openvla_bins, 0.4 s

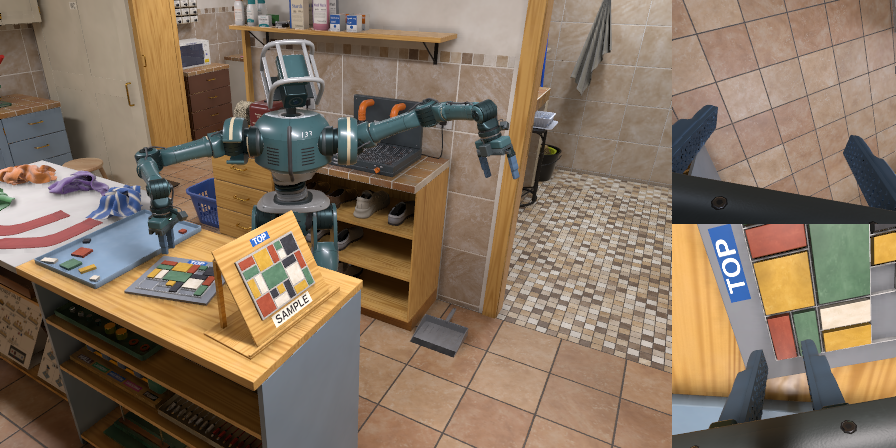R -555 78 1701, 0 90 44, -22 43 -88, 31. L 526 -159 1637, 34 89 29, 45 12 -88, 110. Base. Camera 1756, 0 -90 -44

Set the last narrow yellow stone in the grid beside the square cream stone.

128 128 128 128 128 128 71 128 128 128 128 128 128 255 99 89 157
